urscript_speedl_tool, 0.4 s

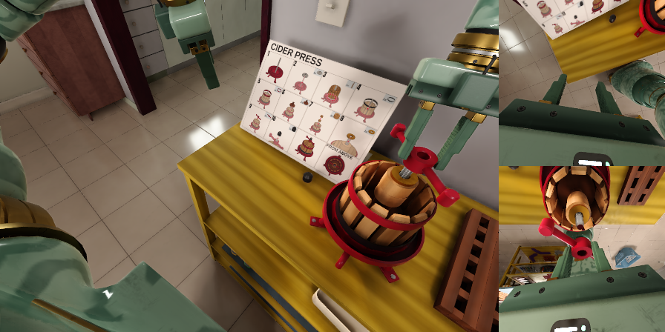R 252 245 236, -18 93 -33, 89 0 -46, 36. L -71 202 407, 14 97 21, 22 17 -96, 56. Base. Camera 1331, 0 75 66, 100 0 0

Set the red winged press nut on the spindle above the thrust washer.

speedl(in_tool([0.006, 0.002, 0.003, 0.00, -0.01, 0.00]), a=5) # right
rq_move(255) # right
speedl(in_tool([0.000, 0.000, 0.000, 0.00, 0.00, 0.00]), a=5) # left
rq_move(126) # left
set_base([0.000, 0.000, 0.000])
